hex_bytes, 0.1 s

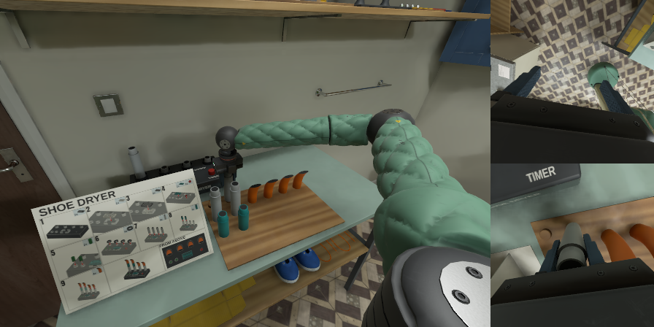R -70 544 704, -4 100 9, 90 0 44, 40. L -835 122 -109, 0 100 0, 81 0 58, 110. Base. Head -35 33. Camera 661, 0 54 84, 100 0 0

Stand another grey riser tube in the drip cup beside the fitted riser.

81E7F575B800800800BB9800800800800800800000800800800800800
